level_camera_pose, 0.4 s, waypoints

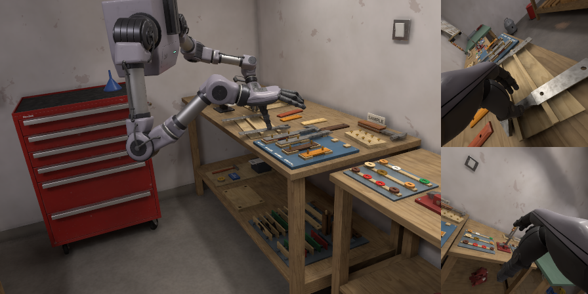R 169 330 1073, 55 83 10, 83 -56 1, 96, tips 15 -12 123, 26 105 124, 5 106 125, -16 106 122, -40 102 103. L 133 534 1900, 0 100 0, -22 0 98, 35, tips 15 -22 124, 23 -72 125, 5 -72 125, -11 -40 66, -27 -38 59. Base. Camera 606, -3 36 93, 100 8 0
R542583518555583510583444501096t500500500i500500500m500500500r500500500l500500500 L533633725500600500478500598035t500500500i500500500m500500500r500500500l500500500 B500500500

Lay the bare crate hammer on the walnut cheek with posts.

L533634726500600500479500598035t500501500m500499500
